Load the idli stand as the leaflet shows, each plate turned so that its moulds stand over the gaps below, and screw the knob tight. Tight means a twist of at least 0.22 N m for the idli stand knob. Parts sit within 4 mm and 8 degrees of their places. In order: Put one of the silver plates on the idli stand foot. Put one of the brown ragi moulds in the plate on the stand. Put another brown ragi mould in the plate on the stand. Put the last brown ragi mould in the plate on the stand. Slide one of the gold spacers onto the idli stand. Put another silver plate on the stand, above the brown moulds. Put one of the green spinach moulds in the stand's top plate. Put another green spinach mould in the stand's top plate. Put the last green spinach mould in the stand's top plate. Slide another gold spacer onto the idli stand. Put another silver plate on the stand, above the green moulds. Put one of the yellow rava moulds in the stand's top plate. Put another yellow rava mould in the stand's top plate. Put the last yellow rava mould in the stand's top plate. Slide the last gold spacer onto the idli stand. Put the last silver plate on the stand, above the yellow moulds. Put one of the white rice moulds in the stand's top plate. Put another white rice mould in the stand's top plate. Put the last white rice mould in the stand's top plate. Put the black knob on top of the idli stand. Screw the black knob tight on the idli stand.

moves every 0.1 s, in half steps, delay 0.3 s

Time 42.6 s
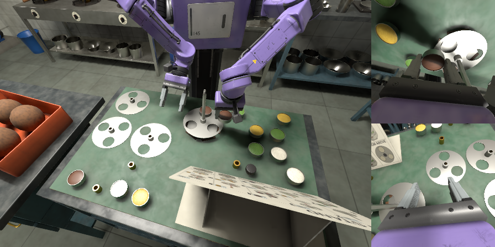C551 R475626371472569433406496535072e434530427 L529631363502598521400500507055e586552407

R390502418500494500500e449524527 L492510498
R388502419500494500500
R389502421499494498500
R391502420499494498500
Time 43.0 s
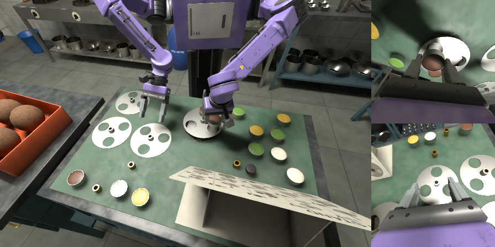C551 R457627357476570432405498532072e420534433 L521634361499598521400500494055e579556406

R390502418499494498500
R390502418499494498500
R390502418500494500500
R393502419500494500500
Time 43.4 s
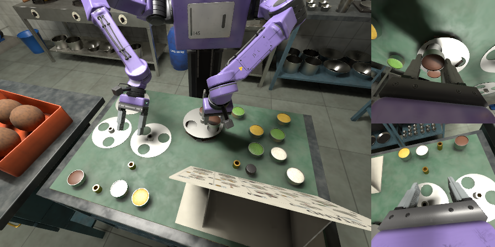C551 R439628343479570432404498528072e413539436 L521634361499598521400500493055e578556406

R391502417499494498500
R393500416499494498500
R395500415499494498500
R404504421499494498500
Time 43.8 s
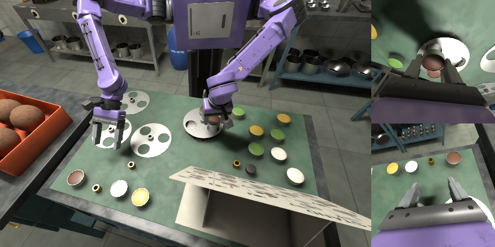C551 R421628329481570431403498525072e411544434 L521634361499598521400500494055e578556406

R417512432499494498500
R438522454
R460528471
R482522486
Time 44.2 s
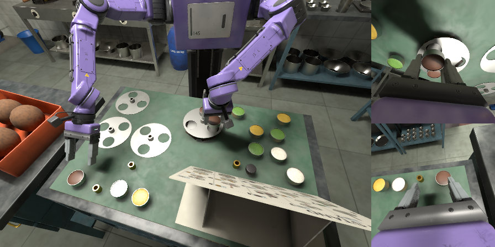C551 R403629315484571431402499521072e413553428 L521634361499598521400500494055e578556406

hold
hold
hold
hold
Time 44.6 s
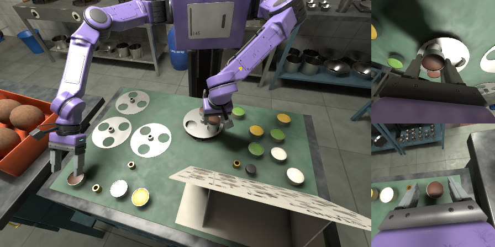C551 R395633308486571431402499520072e414564424 L521634361499598521400500494055e578556406

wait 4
R504498500
hold
hold
hold
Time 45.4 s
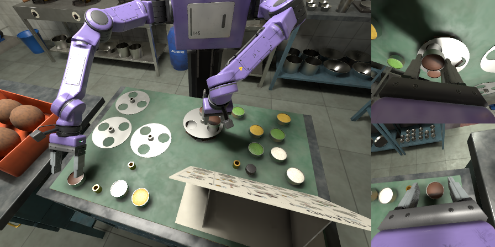C551 R395633308486571431402500520072e414565424 L521634361499598521400500494055e578556406

hold
R500522500 L500518500
R498546501 L500536500498500501500
R498562501 L500548500
R500560500500498500500 L499544498
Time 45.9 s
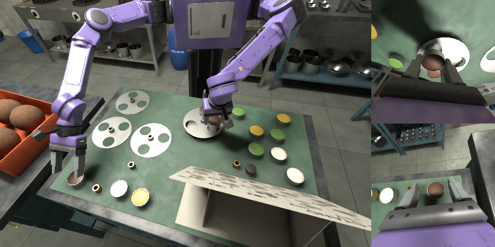C551 R395633308486571431402500520072e414565424 L521634361499598521400500494055e578556406

R500544500 L500534500
R501526502 L500522500
R499512503
hold
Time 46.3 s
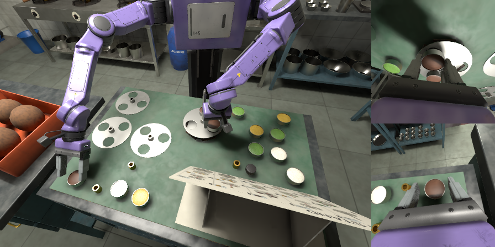C551 R395641308486571431402500519072e416570422 L521641360499598520400500494055e578559406

R500502500
hold
R500500500500500500460 L500502500500500500517
R500500500500500500460
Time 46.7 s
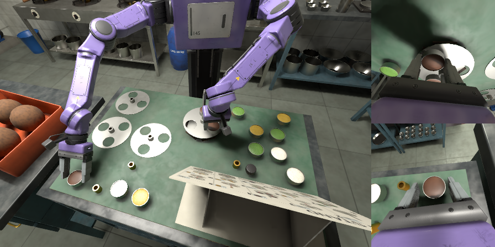C551 R395645308487570430402500519072e416572422 L520643360498598520400500494055e577561405

R500500500500500500460
R500500500500500500490
R503492501500500500490 L501494494
R507478503500498500490 L502484485497498499500
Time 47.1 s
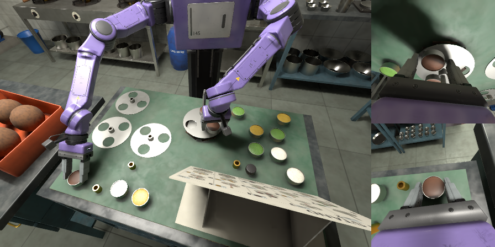C551 R395645308487570430402500519054e416572422 L520643361498598520400499494072e577561405

R522464510500490500500 L504474472492494498500
R546454521500478500500 L504468462483488499500
R578458534500466500500 L510468451475482497500
R605464548500458500500 L516470443467478497500
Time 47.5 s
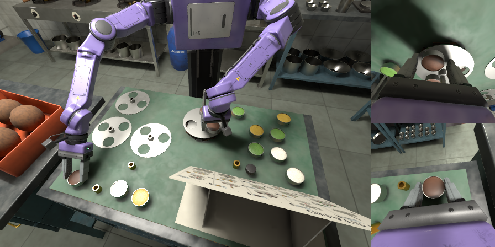C551 R395644308487571430402500518054e416571422 L520643360498598520400500493072e577561405

R627474555500454500500 L524474436465476496500
R635480562502452499500 L530482432464474494500e510474505
R639480564501452497500 L533488428464474492472
R640480566501450497500e473484540 L536492426463472490500
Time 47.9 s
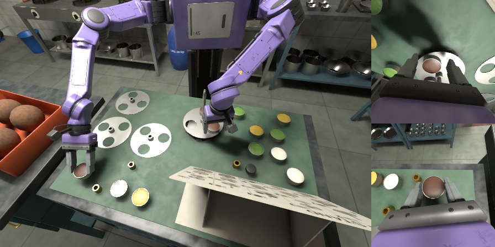C551 R405637313497570429400499503054e410564428 L522638352499600508401500485072e577557406

R640480566499450498500e479488534 L536492426465474489500
R638482567500450500500e484492527 L538490425464474487500
R638484570500452500500 L539492426465474486500
R638484570502452499500 L537492427464474485500
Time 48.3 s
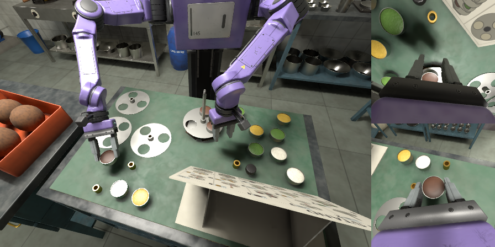C551 R427634323516571431403500477054e404559436 L528635341504599488405500470044e577553407

R636486571502452499500 L534496437467474485500
R634486572502452499500 L527502448469476484500
R635486573500452500500 L522510460475482487500
R635488576500452500500 L515516472482488490500
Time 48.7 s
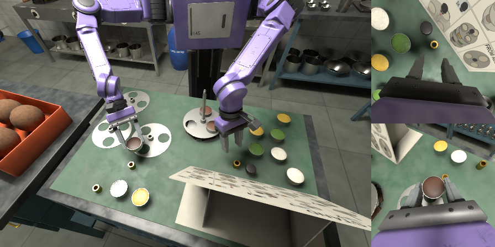C551 R449631335534571438413499451054e401558440 L534634328515594470410500456044e573553408

R635490576500450500500 L511516479
R633492577501450497500
R625498573501454497500
R612504567501462497500
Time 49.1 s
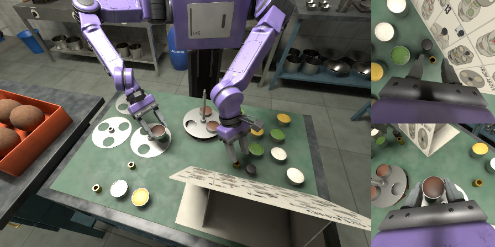C551 R471629348549571450429499430054e401558440 L539635321526587459416500445044e568556408

R591512554500472500500
R563522536500484500500
R536522520
R515516509
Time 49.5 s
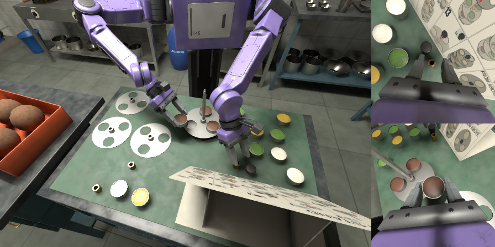C551 R492629360561571464450500413054e404559436 L539636319528586458417500445044e567558408

hold
hold
hold
hold
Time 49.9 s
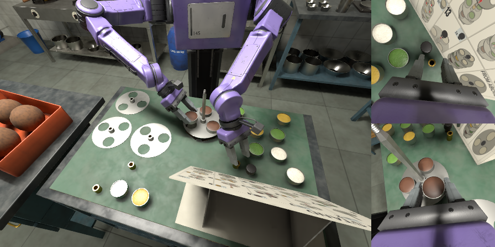C551 R500632365564571469456500410054e407559432 L539636319528586458417500445044e567558408

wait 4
R500500500
hold
hold
R498518501 L500524500500498500500
R498536501 L501548502
R498548501 L499564503
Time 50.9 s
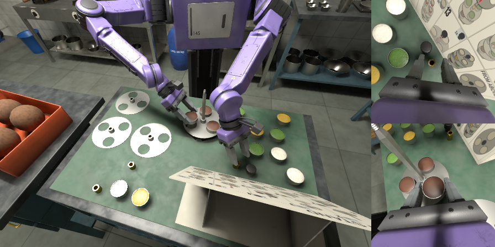C551 R500632365564571469456500410054e407559432 L539636319528586458417500445044e567558408

R498546501 L500560500
R498534501 L500544500
R499522503 L500528500
R500510500 L500512500500500500500
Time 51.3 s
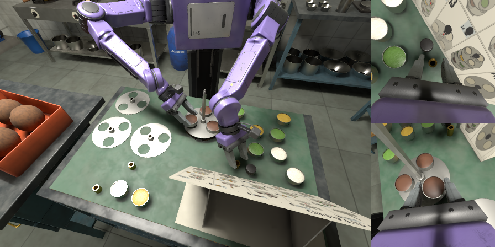C551 R499638365564571469456500410054e407561431 L539644319528586458417500444044e566562407

hold
hold
hold
hold
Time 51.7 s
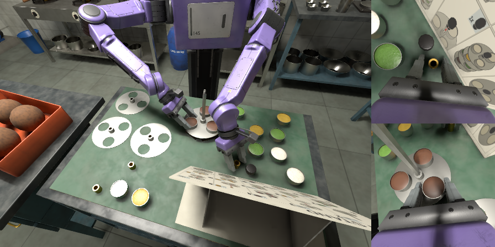C551 R499641365564570469456500410054e408563430 L539648319528586458417500444044e564566407

R500502500501500502518 L500500500500500500460
L500500500500500500460
L500500500500500500474
R500500500
R498498501 L501498502
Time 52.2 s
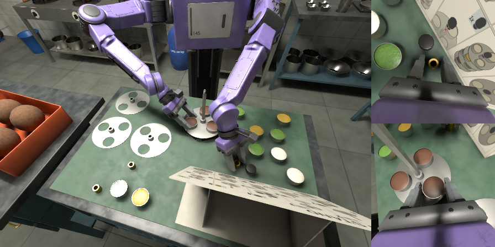C551 R499641365564570469456500410069e408563430 L539648319528587458417500444026e564567407

R490490504500502500500 L499484503500502500500
R479478508500506500500 L497466507
R464466511501516502500e486458530 L488438519500508500500e519436504
R451462509501526502500e489440535 L481418538500514500500
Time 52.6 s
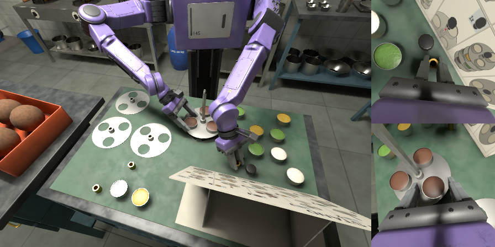C551 R499642365563571469456500410072e408563430 L539648319528587459417500444022e564567407

R438462499502536503500e491432539 L471402556500522500500
R428470486502542503500e493438538 L465396572500524500500
R418478474503546505500 L460394579502526499500
R409488465503546505474 L458394583503526501500
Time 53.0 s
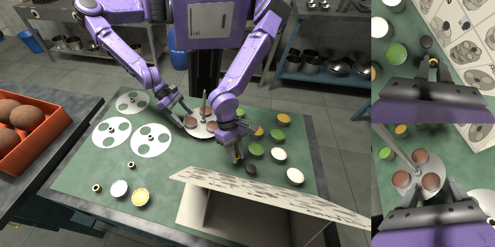C551 R493637366560571463447500415072e406558434 L537639323526586457414500449022e567558408

R406492459505546504500 L458396588503526501500
R404494459505548504500 L458400592503526501500
R406494459505548504500 L461404595502526499500
R407498461505548504500 L460406598502526499500e534430554
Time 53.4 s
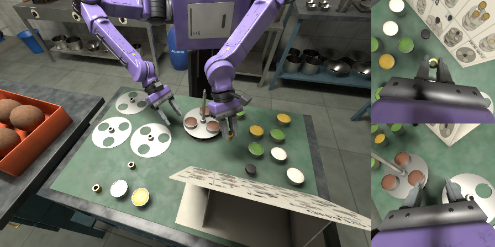C551 R480633362547573451428500431047e404550440 L530621335519586453407499462022e571538414

R419504465504544502500 L458408599502526499500
R434510473504538502500 L457412598502526499500
R453518482501528502500 L454434588502526499500
R469522489501516502500 L450460574500524500500
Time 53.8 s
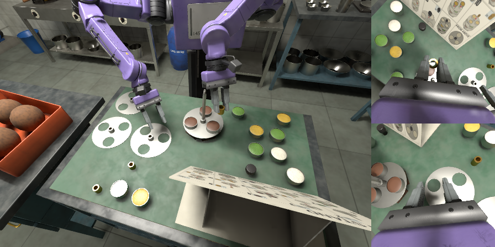C551 R464632355531576442412500453046e401550444 L523605351512586451403500476022e576523424

R482518494501508502500 L456488554
R492510495 L468504532
L482508513502504499500
hold
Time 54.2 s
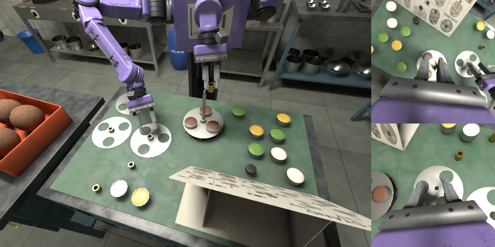C551 R457635352522576439406500467046e401553444 L515594365505586450400500491022e579516432

L498500501
hold
hold
hold
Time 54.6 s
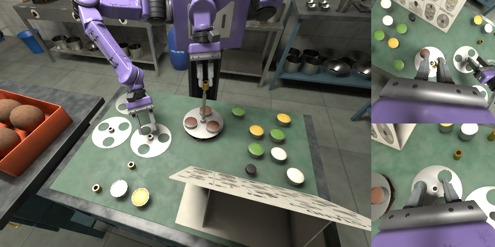C551 R456636351521577439405500468046e401553443 L511595368504587450400500493022e577515433

hold
L499500503
L498502504499500503500
L498510504
L499520503
L500530500
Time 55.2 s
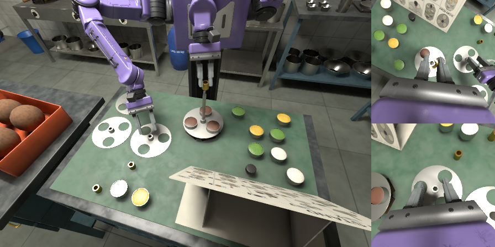C551 R456636351521577439405500468046e401553443 L511595368504587450400500493022e577515433

L500538500
L500542500
L501548502e486514485
L501558502
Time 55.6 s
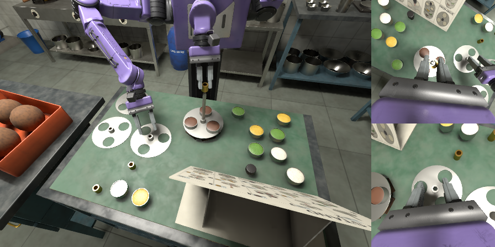C551 R456636351521577439405500468046e401553443 L511599368503587450400499493022e577515432

L500572500
L500592500
L500610500
L501614502e451542474
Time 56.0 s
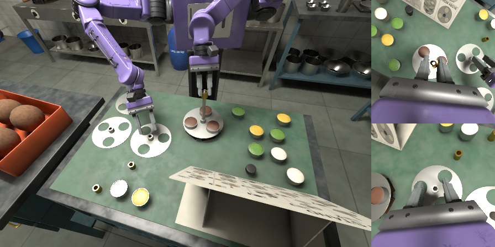C551 R456636351521577439405500468046e401553443 L511607368503587450400499493022e574518430

L501606502500500500500e455544476
L501586502e466538479
L501564502e480534479
L501540502e496526479
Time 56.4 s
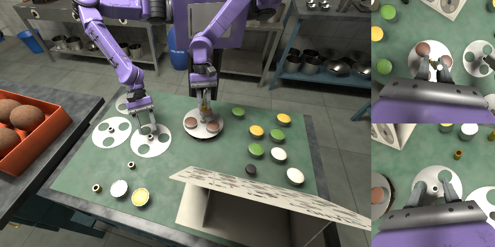C551 R456636351521577439405500468046e401553443 L511625368503587450400500493022e567523426

L500524500e504520481
L500510500e506512487
L500504500500500500522
hold
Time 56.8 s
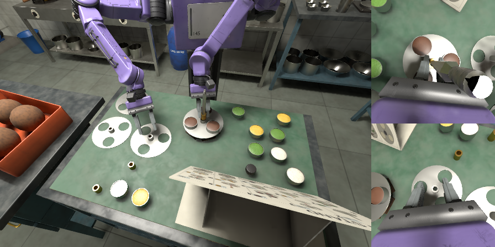C551 R456636351521577439405500468046e401553443 L511636368503587450400500493022e563529423

hold
hold
hold
hold
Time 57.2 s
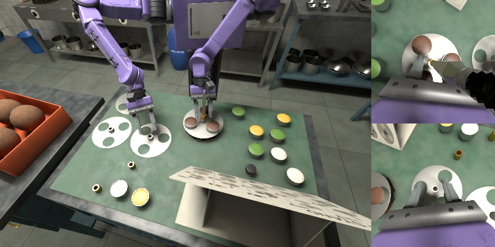C551 R456636351521577439405500468046e401553443 L511637368503587450400500493044e564530421

R500522500 L500494514500498500500
R498546501 L500490531503494501500
R498562501 L503484550507486500500
R498558501 L510480562513476501500
R500542500497500499500 L525478562518468503500
R501528502 L544480555521462503500
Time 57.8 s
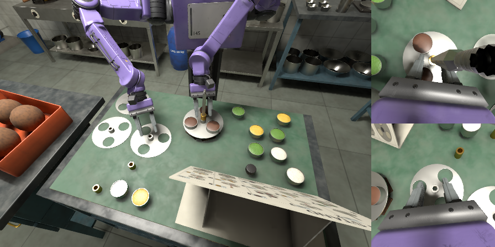C551 R456640351521577439405500468046e401554442 L511636371504587451400499491044e564529422

L564482538524460504500
R500504500500500500460 L580486518525458506528e570488492
R500500500500500500460 L585490496524458508500e581498482
R502500499500500500465 L581492475522456510500e580508476
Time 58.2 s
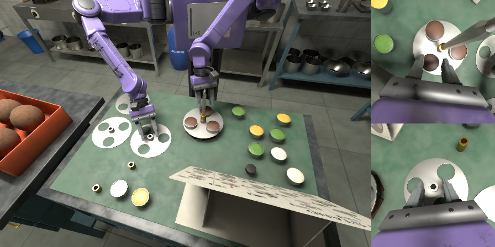C551 R456648351521576439405500467046e401559440 L515632381510591460403499474044e566525425

R502500499 L571496455522458510500
L561498439521458511500
L553500427520458513500
R500498500 L552500421518458514500
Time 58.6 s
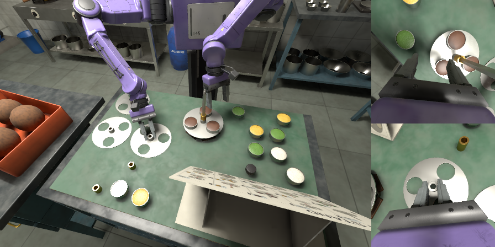C551 R456648351521576439405500468023e401559440 L528630380513596475413499451072e578523424

R503484501 L551500419517458515500
R506466501 L551500419517458515500
R515438502500498500500 L547500421515458517500
R526416505500496500500 L546500419513458518500
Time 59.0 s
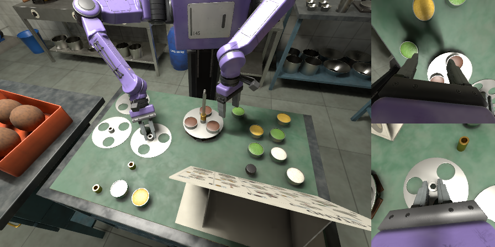C551 R456648351521576439405500468023e401559440 L538630369509599490427499432072e587529418

R542396507500492500500 L546500419512460519500
R556386510500492500500 L547500416512460519500
R564380512500492500500 L545502418511458521500
R567380513500492500500 L543504419508458521500
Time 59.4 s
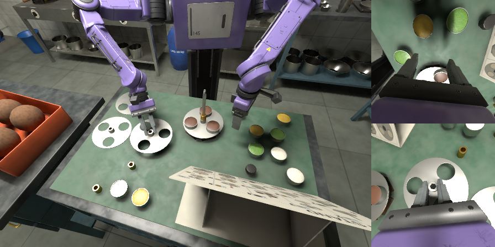C551 R458638352522576439406500466023e401555442 L546630355501600500446500416072e593537414

R570382513500490500500 L535510428506462520500
R572382517500490500500 L529514441504466518500
R574386520500490500500 L520522460503476512500
R579388524500492500500 L514524473501484509500
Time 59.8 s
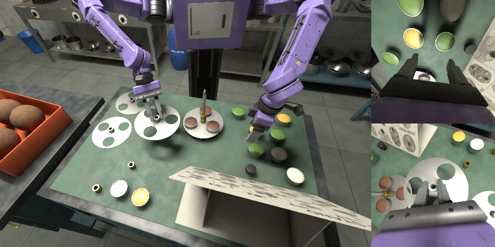C551 R468618354524576440407500462023e403545445 L554631342488599505467500405072e596546410

R591404528500490500500 L508518486
R603422532500490500500
R616452538500490500500
R621476540500492500500 L500500500
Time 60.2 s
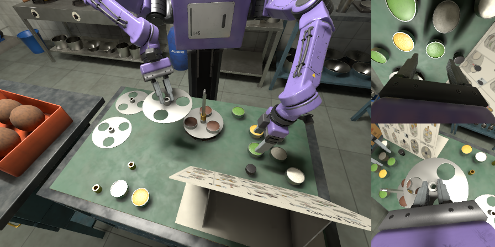C551 R481600357527576441409500458023e407537446 L557634335480598504481500402072e596554407

R613500538500492500500
R595512531500492500500
R566518522
R542516514
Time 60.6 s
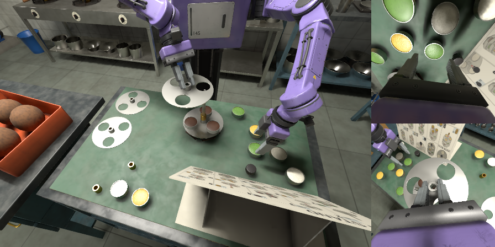C551 R499592364530577443412500453023e415529443 L558635334479598504481500402072e597555407

R521510508
hold
hold
hold
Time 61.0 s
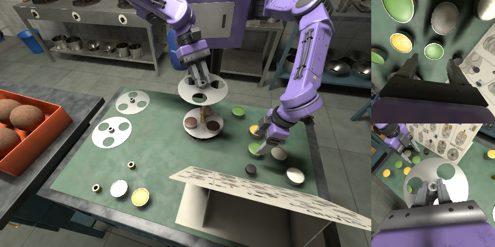C551 R510594368531577444413499450023e423526438 L558635334479598504481500402072e597555407

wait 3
R501500502499500498500
R504502502
R504510502497500499500
R504518502
R501528502
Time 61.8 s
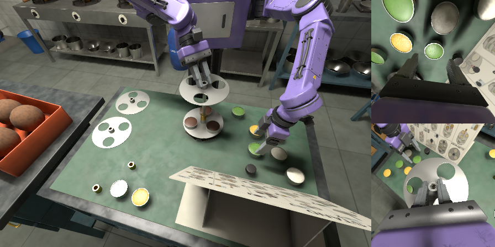C551 R511595368532576444413500450023e424526437 L558635334479598504481500402072e597555407

R501534502
R500542500
R498548501
R498554501
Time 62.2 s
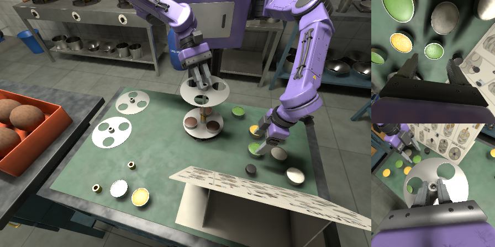C551 R512598368532576443413499450023e425526436 L558635334479598504481500402072e597555407

R498560501e511516476
R500574500
R500586500 L500504500
R500590500 L499524498
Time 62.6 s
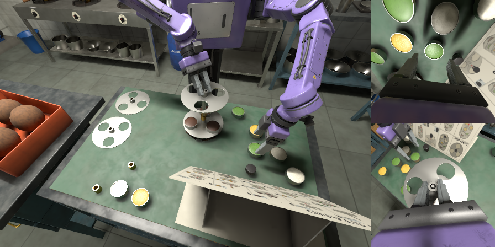C551 R512605368532576443413499450023e426528433 L558635334479598504481500402072e597555407

R498584501 L499546498502502499500
R498568501 L497560499
R498550501 L499556498
R500532500 L500544500
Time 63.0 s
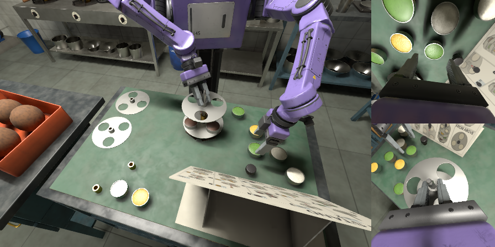C551 R512619368532576443413499450023e428533427 L558636334479598503481500402072e597555407

R498520501 L500528500
hold
hold
hold
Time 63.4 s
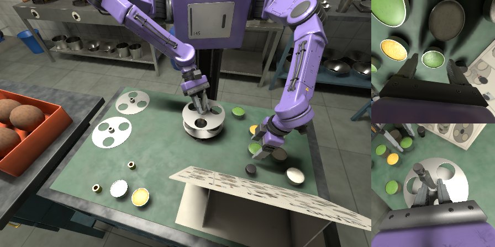C551 R512629368532576443413500450023e429539423 L558645334480598505480501402072e595561406

R500500500500500500522 L500500500500500500460
L500500500500500500460
L500500500500500500460
L500500500500500500490
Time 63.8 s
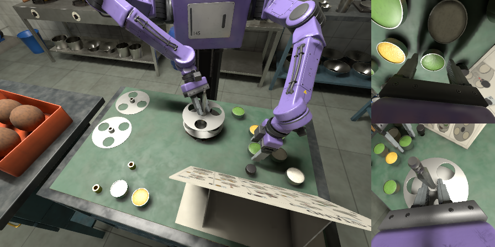C551 R512630368532576443413500450023e429540422 L558647334480598505480501402072e594562405

R499498503 L498498501500500500490
R496490509 L497486502498502501490
R492478521 L490470506498506501500
R494462539493504497500 L476450515500516500500e504472507
R501452558490508495500 L458436524500526500500e497468507
